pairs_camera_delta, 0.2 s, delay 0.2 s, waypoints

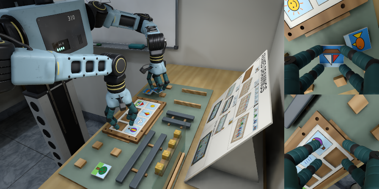R -70 97 680, 10 86 51, -95 23 -21, 34, tips 19 -25 131, 19 25 131, -19 25 131, -19 -25 131. L 76 -35 906, 9 86 51, -58 -37 73, 26, tips 19 21 131, 19 -21 131, -19 -21 131, -19 21 131. Base. Camera 492, -9 -86 -50

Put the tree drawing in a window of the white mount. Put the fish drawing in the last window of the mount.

R: position x=-26 y=+40 z=-67 rotation rx=+1.6 ry=+17.7 rz=+11.3 grip=+1 thumb thumb_x=+0 thumb_y=+0 thumb_z=+1 index index_x=+0 index_y=+0 index_z=+0 middle middle_x=+0 middle_y=+0 middle_z=+0 ring ring_x=+0 ring_y=+0 ring_z=+0 | L: position x=-51 y=+33 z=-53 rotation rx=+2.0 ry=+20.0 rz=+11.8 grip=-15 thumb thumb_x=+0 thumb_y=-11 thumb_z=-4 index index_x=+0 index_y=+16 index_z=-6 middle middle_x=+0 middle_y=+16 middle_z=-6 ring ring_x=+0 ring_y=-15 ring_z=-5 | base forward=+0 left=+0 turn_left=+0.0
